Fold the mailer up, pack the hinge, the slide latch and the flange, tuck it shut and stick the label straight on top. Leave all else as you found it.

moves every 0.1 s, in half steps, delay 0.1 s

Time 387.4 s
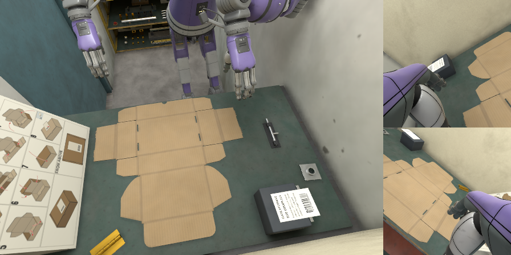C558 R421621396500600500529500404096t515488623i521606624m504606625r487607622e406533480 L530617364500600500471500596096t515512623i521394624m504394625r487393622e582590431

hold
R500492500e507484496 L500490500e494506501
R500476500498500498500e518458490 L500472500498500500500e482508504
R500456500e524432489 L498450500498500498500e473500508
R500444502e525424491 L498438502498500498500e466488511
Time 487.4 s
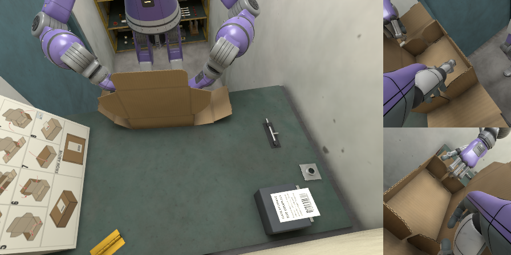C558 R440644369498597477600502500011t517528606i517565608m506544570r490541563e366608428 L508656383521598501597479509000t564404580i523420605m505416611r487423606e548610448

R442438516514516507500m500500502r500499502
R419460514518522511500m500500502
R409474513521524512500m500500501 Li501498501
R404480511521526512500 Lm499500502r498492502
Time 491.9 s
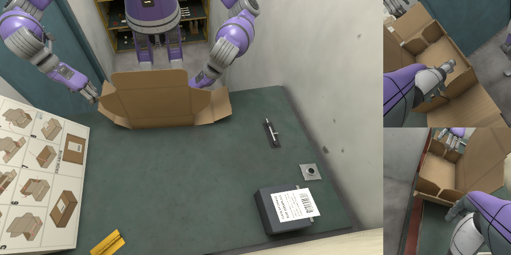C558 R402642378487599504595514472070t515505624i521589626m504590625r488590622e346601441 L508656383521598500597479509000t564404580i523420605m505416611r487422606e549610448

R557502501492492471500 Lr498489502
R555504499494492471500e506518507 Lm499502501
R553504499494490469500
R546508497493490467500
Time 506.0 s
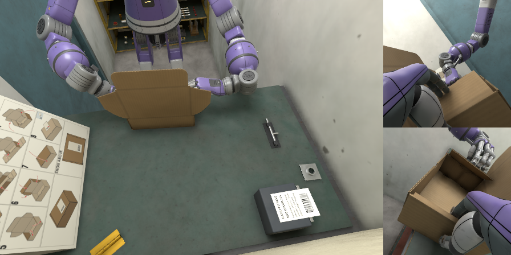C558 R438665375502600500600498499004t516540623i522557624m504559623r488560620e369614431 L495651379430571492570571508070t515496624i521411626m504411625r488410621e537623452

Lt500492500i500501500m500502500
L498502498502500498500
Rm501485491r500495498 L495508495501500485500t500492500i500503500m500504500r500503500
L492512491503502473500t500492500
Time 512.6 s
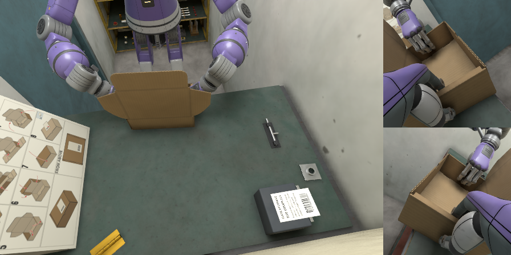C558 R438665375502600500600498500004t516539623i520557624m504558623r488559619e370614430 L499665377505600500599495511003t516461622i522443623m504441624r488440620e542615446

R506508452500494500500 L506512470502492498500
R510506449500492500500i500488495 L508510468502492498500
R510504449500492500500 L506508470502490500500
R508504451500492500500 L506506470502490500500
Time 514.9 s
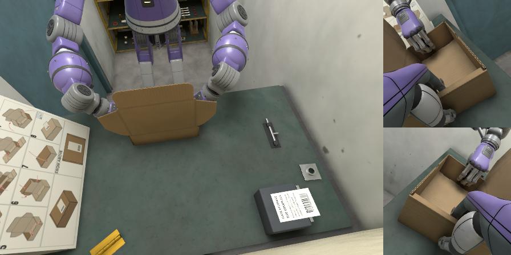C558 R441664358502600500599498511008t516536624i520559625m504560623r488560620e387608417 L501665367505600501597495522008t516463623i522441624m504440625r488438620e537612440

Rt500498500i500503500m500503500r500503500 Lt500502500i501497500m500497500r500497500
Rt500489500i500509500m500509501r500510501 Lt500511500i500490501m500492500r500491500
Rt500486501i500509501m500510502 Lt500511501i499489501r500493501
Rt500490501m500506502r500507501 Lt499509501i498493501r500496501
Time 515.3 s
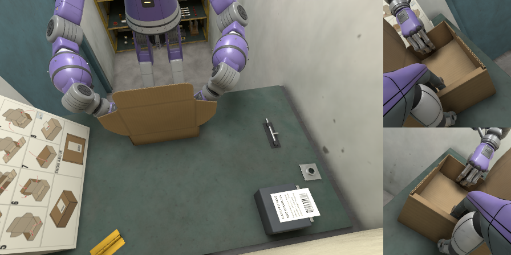C558 R441664358502600500599498511025t516528624i520567625m504568624r488569620e387608417 L501665367506600501597494522024t516471623i523432625m504433625r488431621e537613440

Ri501503501m500502501r500501501 Li499499501m500498501
Rr500500501
Li500501500
L500500500
hold
R500500500
L500500500
R500476500500502500500 L500482502501500504500
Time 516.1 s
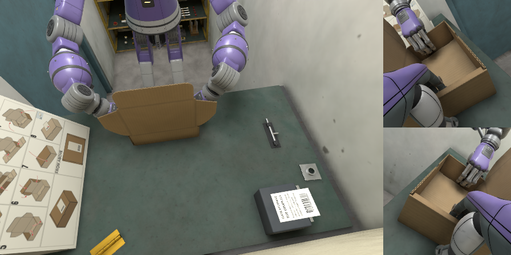C558 R441664358502600500599498510032t515523624i521570626m504570625r488571622e387608417 L501665367505600501597494522029t515475624i521431625m504430626r488430621e537612439

R498432502500504498500e467480497 L500450502498502509500
R502404508499512496500 L502426502498502509500e527478503
R506408519501524496500 L505418503499500506500e526472499
R514434528501538496500 L523424503501490504500
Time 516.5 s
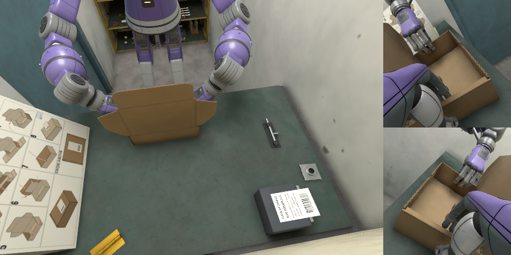C558 R441651359503600500600497505032t515523624i521570626m504570625r488571622e378605418 L501654367501600500598499521029t515475624i521431625m504430626r488430621e541609440

R519462533502550498500 L554434505499472504500
R522488538502556498500 L579446506497458507500
R524494540502558498500 L587450507497450507500
R524496538500560498500 L585458505499448504500
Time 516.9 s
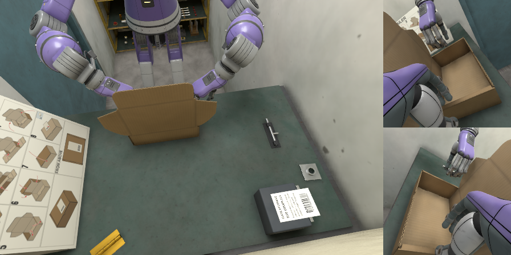C558 R445643365504600498595495470032t515523624i521570626m504570625r488571622e369608425 L512641368497600498591503541029t515475624i521431625m504430626r488430621e551606447

R526498538500560500500 L580472502498446502500
R530500535500558500500 L571484498498448502500
R535502534502558500500 L568492494500446502500
R539502531502560498500 L566498493500446500500
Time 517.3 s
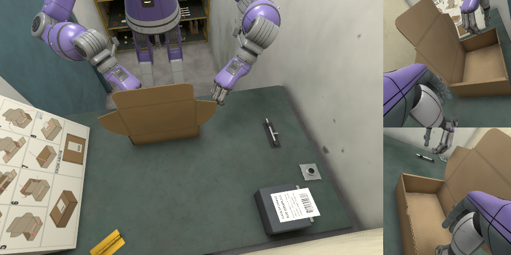C558 R450643373503600497575495434032t515523624i521570626m504570625r488571622e370613429 L527635368496600496569505572029t515475624i521431625m504430626r488430621e559604456

R541502530500560500500 L564500495500446500500
R542502528498560500500 L550500496500460500500
R544504528500558500500 L526500497500480500500
R544514528500558500500
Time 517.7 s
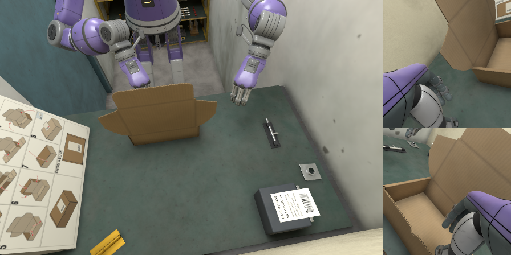C558 R459643379503600495541494409032t515523624i521570626m504570625r488571622e383621430 L539635366497600496543505590029t515475624i521431625m504430626r488430621e562603461

R542534526500556502500
R533556520500542502500t500505500i500494500m500495500r500495500
R517576513500522502500
R503578504t500505500i500493500m500495500r500495500e499518523
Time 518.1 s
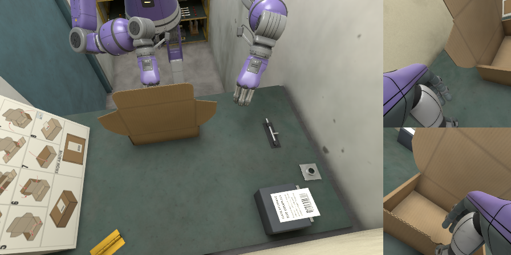C558 R467651383501600495509495401027t516525624i521567626m504567625r488569622e395628434 L540635366497600496542505591029t515475624i521431625m504430626r488430621e562603461

R498566500t499505500i500493500m500495500r500495500e491512516 L498500500
R498544498i500493500m500495500r500495500
R500522500t500504500i500493500m500495500r500495500
Rt500505500i500493499m500495500r500495500
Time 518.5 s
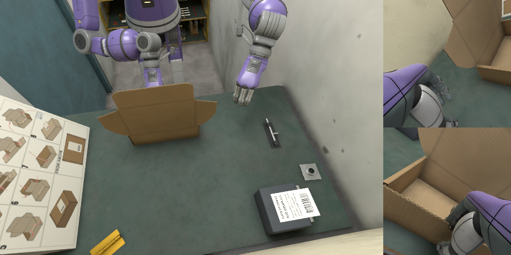C558 R466663383500600495507495400014t515531624i521559626m504561625r488562622e394630437 L539635366498600496542505591029t515475624i521431625m504430626r488430621e562603461

Rt500505500i500493499m500495500r500495500
Rt500505500m500495500r500495500
Rt500505500i499500500m500495500r500495500
R500500502t500505500m500495500r500495500
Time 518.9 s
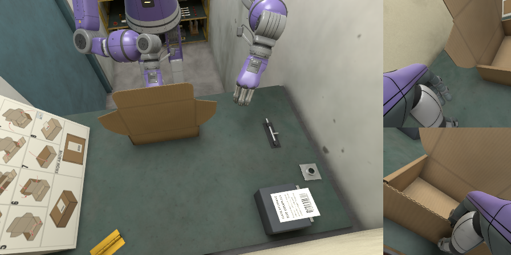C558 R466663383500600495508495400003t515536625i521552625m504555626r488556622e394630437 L539635366498600496542505591029t515475624i521431625m504430626r488430621e562603461

Rt500504499i499497499m500499499r500493500
Rt501511496i500492498m500497498r500497499
Rt502519492i499488496m500495497r501495498
Rt503522491i499489495m500495497r501495498
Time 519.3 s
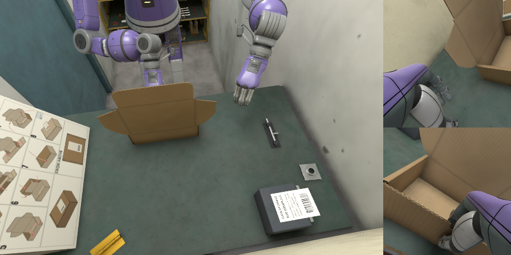C558 R467663383500600495508495400000t515538625i521551625m504553625r487553622e394630437 L539635366498600496542505591029t515475624i521431625m504430626r488430621e562603461

Rt503522491i499488495m500494497r501495498
hold
R500498498m501495498 L500498500
hold
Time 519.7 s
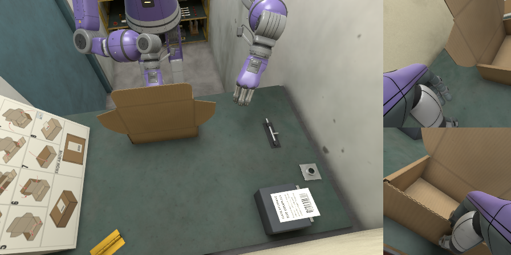C558 R467663383500600495508495400000t515538624i521551625m503552625r488553622e394630437 L539635366497600496542505591029t515475624i521431625m504430626r488430621e562603461

L500498500
hold
hold
R487498498500478500500
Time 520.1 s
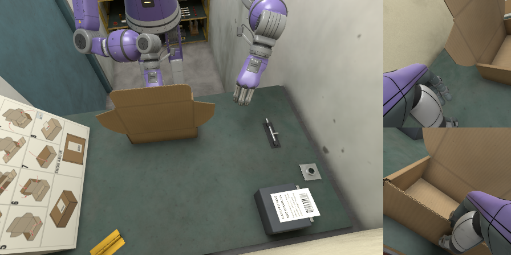C558 R466663383500600495508495400000t515538624i521551625m504552625r488552622e394630437 L539635366497600496542505591029t515475624i521431625m504430626r488430621e562603461

R476496493500456500500
R467496488500444500500
R471498486500444498500t501521491i499486494m500497498r500498499
R472500485500442500500e431458481
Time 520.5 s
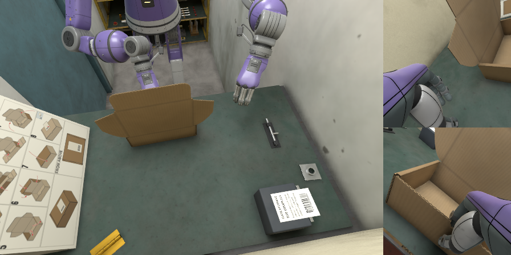C558 R461663382502600495541495409000t516539624i522552626m504551624r488549621e381625435 L539635366497600495542505591029t515475624i521431625m504430626r488430621e562603461

R474500483500442500500e438452478
R476500480502442500500m500499500
R475500479502442500500
R476498474502442500500
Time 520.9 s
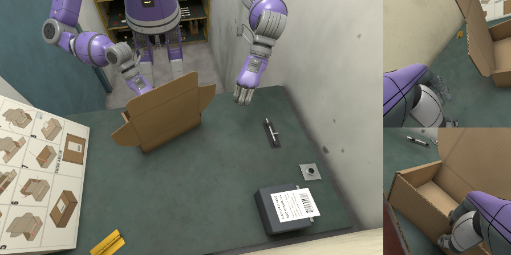C558 R456663378503600497573496432000t518539624i524552626m504551624r488549620e371616431 L539635366498600495542505591029t515475624i521431625m504430626r488430621e562603461

R478498470500442498500
R479498466500442498500i496484493
R480500463500442500500
R486500462500444500500
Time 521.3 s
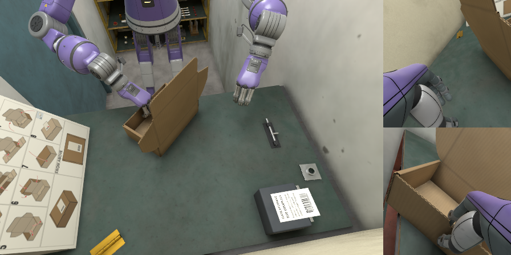C558 R452663372504600498594495466000t519538624i527550626m504551624r488549621e369608425 L539635366498600496542505591029t515475624i521431625m504430626r488430621e562603461

R492500463502442500500
R496498462502442500500t497522491i492486493r500498499
R498496460500442500500
R502500461500442500500
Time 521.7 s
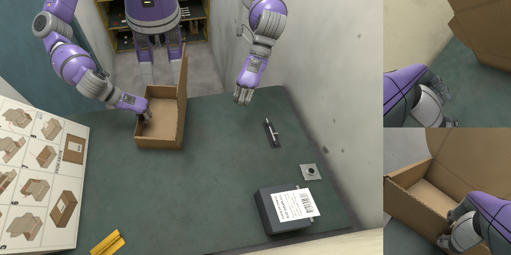C558 R450663364505600501600495505000t518537625i527549625m504551624r488550621e382604417 L539635366498600496542505591029t515475624i521431625m504430626r488430621e562603461

R505500464500446500500
R506500478500464500500i492485493m500499500r501497499
hold
hold
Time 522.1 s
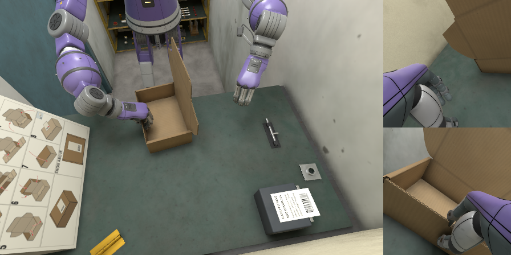C558 R452663359505600502595494531000t517538624i524550625m504551625r488551621e397600412 L540635366498600496542505591029t515475624i521431625m504430626r488430621e562603461

hold
R498500498
Rr501495498
Rt499513496i497491497r500497499
Rt500501500i500499500m500499500r500499500
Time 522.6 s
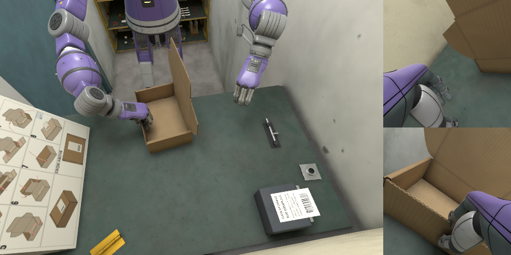C558 R451662359505600502595495530000t517538624i524550625m504552625r488551621e397600412 L539635366497600496542505591029t515475624i521431625m504430626r488430621e562603461

Rt500499500i500501500m500501500r500501500
Rt500499500i501504501m500502500r500502500
Rt500499499i501506501m500503500r500503500
Rt500499499i501505500m500504500r500504500
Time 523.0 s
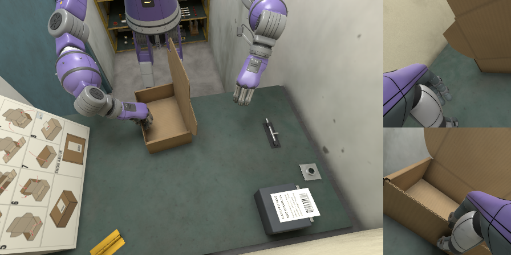C558 R451662359505600502595495530002t517534625i523551626m504553625r488552622e397600412 L539635366497600496542505591029t515475624i521431625m504430626r488430621e562603461

Rt499493499i500508498m500509500r500509500
Rt499487499i500513499m500514500r500515500
Rt499488500i499518500m500514500r500511500
Rt499494500i499514500r500510500
